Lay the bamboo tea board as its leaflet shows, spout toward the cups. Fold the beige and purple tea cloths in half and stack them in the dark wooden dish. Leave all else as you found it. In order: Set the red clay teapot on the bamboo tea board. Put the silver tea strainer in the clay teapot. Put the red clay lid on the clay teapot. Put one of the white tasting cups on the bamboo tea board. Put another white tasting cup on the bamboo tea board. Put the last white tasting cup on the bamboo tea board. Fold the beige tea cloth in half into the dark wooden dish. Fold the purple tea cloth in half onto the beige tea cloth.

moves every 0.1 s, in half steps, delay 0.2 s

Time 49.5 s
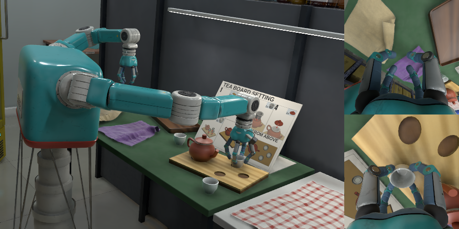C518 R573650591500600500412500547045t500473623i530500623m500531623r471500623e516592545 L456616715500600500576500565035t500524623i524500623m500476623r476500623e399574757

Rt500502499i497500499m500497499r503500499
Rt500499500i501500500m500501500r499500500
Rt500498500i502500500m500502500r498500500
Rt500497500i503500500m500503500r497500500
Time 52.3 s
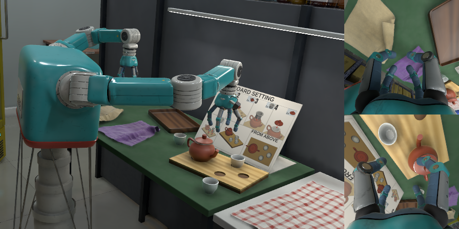C518 R555625608500600500412500547083t500452624i548500623m500548623r452500623e517580547 L456616715500600500576500565035t500524623i524500623m500476623r476500623e399574757

R424504574
R424510574
R424518572
R426524571
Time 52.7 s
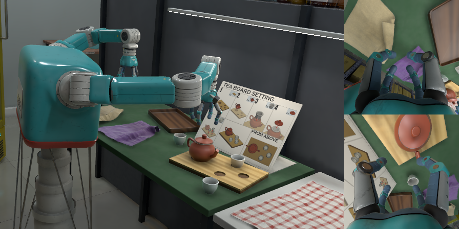C518 R539626624500600500412500547083t500452623i548500623m500548623r452500623e517580554 L456616715500600500576500565035t500524623i524500623m500476623r476500623e399574757

R431530565
R442530556
R455524542
R469514529
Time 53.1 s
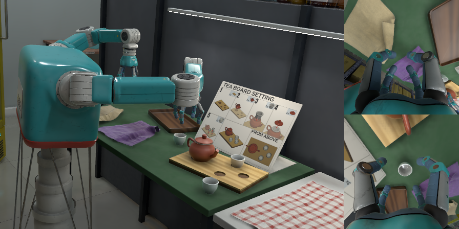C518 R524632639500600500412500547083t500452623i548500623m500548623r452500623e516583566 L456616715500600500576500565035t500524623i524500623m500476623r476500623e399574757

R485506512
hold
hold
hold
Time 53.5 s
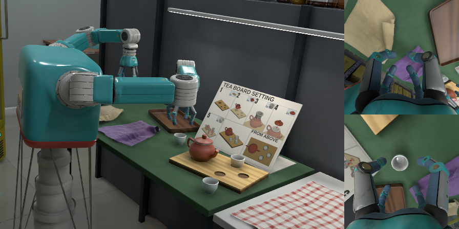C518 R519635644500600500412500547083t500452623i548500623m500548623r452500623e515585572 L456616715500600500576500565035t500524623i524500623m500476623r476500623e399574757

R500508500t500505500i495500500m500495500r505500500
R502524500
R504540498i495500500m500495500r505500500
R506550499t500505500i495500500m500495500r505500500
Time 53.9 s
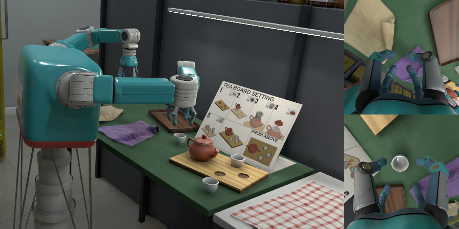C518 R519637644500600500412500547079t500454624i546500623m500546623r454500623e515586572 L456616715500600500576500565035t500524623i524500623m500476623r476500623e399574757

R504552498t500505500i495500500m500495500r505500500
R502548498t500505500i495500500m500495500r505500500
R500538500t500505500i495500500m500495500r505500500
R498528500t500505500i495500500m500495500r505500500
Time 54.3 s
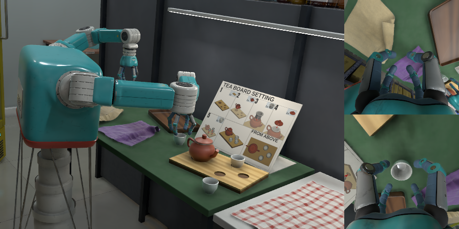C518 R520648644500600500412500547067t500460624i541500623m500541623r460500623e515591572 L456616715500600500576500565035t500524623i524500623m500476623r476500623e399574757

R498514500t500506500i495500500m500495500r505500500
Rt500506500i495500500m500495500r505500500
Rt500506500i495500500m500495500r505500500
Rt500506500i495500500m500495500r505500500
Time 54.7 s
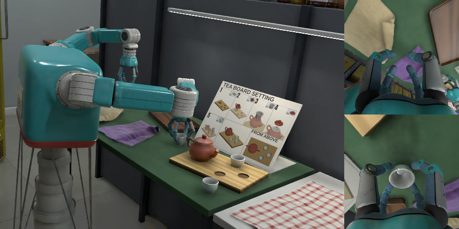C518 R520653644500600500412500547055t500467624i535500623m500535623r465500623e515595572 L456616715500600500576500565035t500524623i524500623m500476623r476500623e399574757

Rt500506500i495500500m500495500r505500500
Rt500501500i495500500m500499500r505500500
Rt500503499i498500499m500497499r502500499
Rt500507498i493500498m500491498r507500498
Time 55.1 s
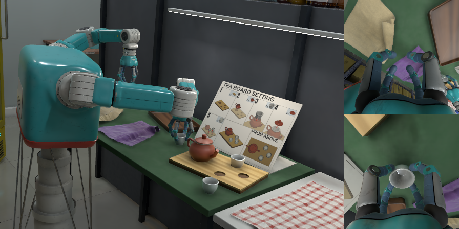C518 R520653644500600500412500547048t500471624i530500623m500533624r469500624e515595572 L456616715500600500576500565035t500524623i524500623m500476623r476500623e399574757

Rt500511496i488500496m500486496r512500496
Rt500512496i486500496m500484495r515500495
hold
Rt500511496
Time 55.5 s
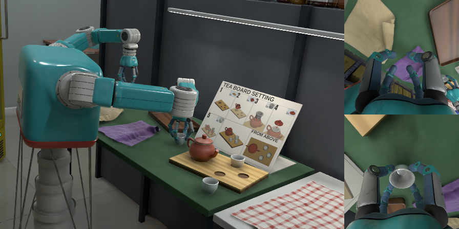C518 R520653644500600500412500547046t500472624i529500623m500532624r470500623e515595572 L456616715500600500576500565035t500524623i524500623m500476623r476500623e399574757

hold
hold
R498480500
R498462500
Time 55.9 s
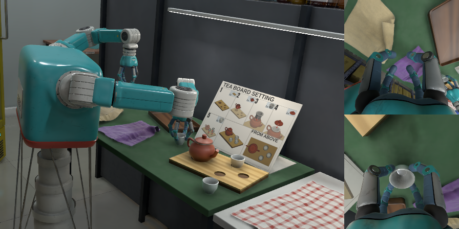C518 R520653644500600500412500547046t500472624i529500623m500532623r470500623e515595572 L456616715500600500576500565035t500524623i524500623m500476623r476500623e399574757

R498438498
R498418498
R500402496
R503398490
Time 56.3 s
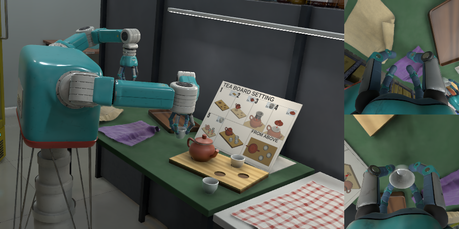C518 R520644644500600500412500547046t500472624i529500623m500532623r470500623e515591572 L456616715500600500576500565035t500524623i524500623m500476623r476500623e399574757

R511400473
R519410456
R529430435
R537452421
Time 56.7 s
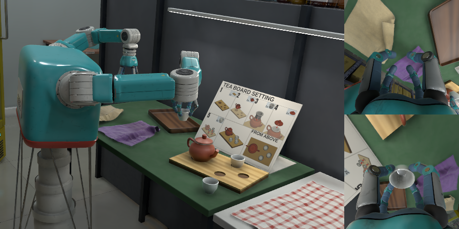C518 R522623640500600500412500547046t500472624i529500623m500532623r470500623e515580570 L456616715500600500576500565035t500524623i524500623m500476623r476500623e399574757

R542472410
R544486406
R544494404
R544498406
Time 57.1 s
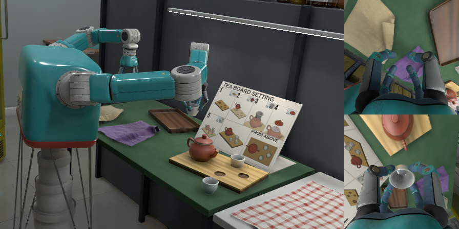C518 R530614623500600500412500547046t500472624i529500623m500532623r470500623e516575556 L456616715500600500576500565035t500524623i524500623m500476623r476500623e399574757

R544500406
R544504406
R544514408
R542526412
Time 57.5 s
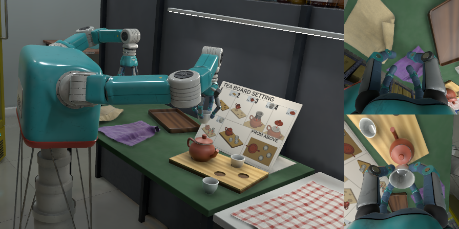C518 R540615603500600500412500547046t500472624i529500623m500532623r470500623e515575538 L456616715500600500576500565035t500524623i524500623m500476623r476500623e399574757

R539542418
R536552423
R533556431498500498500
R529552439
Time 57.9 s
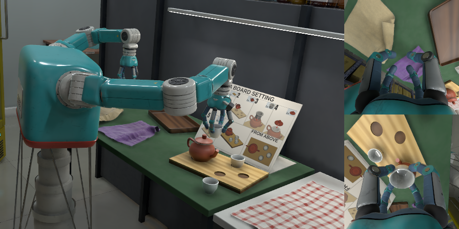C518 R549622584499600500412499547046t500472624i529500623m500532623r470500623e511578525 L456616715500600500576500565035t500524623i524500623m500476623r476500623e399574757

R519540454
R513526469
R506512485
hold
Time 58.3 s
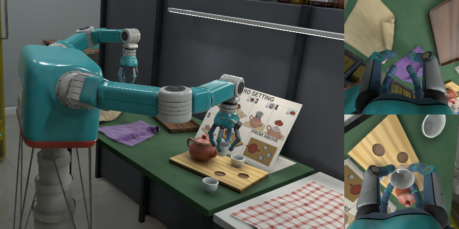C518 R554633572500600500412500547046t500472624i529500623m500532623r470500623e508582517 L456616715500600500576500565035t500524623i524500623m500476623r476500623e399574757

hold
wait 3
R498496502
Ri487501495m499484495r514501495
Ri487501495m499484495r514501495
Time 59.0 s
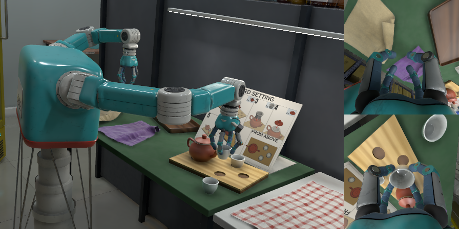C518 R555634571500600500412500547046t500472624i529500623m500532623r470500623e507583517 L456616715500600500576500565035t500524623i524500623m500476623r476500623e399574757

R498496500i487501495m499484495r514501495
Ri487501496m499484495r514501496
R498498500i487501496m499485495r514501496
R498510498i487501496m499485495r514501496
R498526496i487501495m499485495r514501495
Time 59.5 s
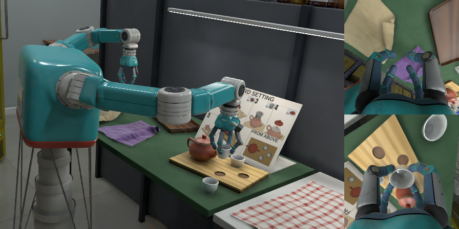C518 R555634571500600500412500547046t500472623i529500623m500532623r470500623e507583517 L456616715500600500576500565035t500524623i524500623m500476623r476500623e399574757

R497544494i487501495m499485495r514501495
R497554494i487501496m499485495r514501495
R496548496i487501496m498485495r514501495
R498536498i487501496m498485495r514501495
